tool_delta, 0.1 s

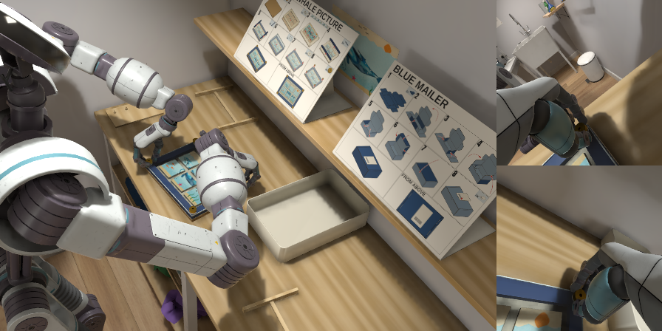R 43 1289 1290, -1 100 0, 94 1 33, 13, tips 18 41 153, 34 72 154, 9 77 154. L -289 1290 1389, 1 100 -1, 92 -1 39, 10, tips 28 -42 153, 34 -76 155, 7 -69 152. Base. Camera 1342, 4 68 73, 100 -5 0

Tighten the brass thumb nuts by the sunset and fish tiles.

R500501501499498547488t508523492i497491497m499488495 L501499501501501546490t493479492i498513495m501503498 B500500500
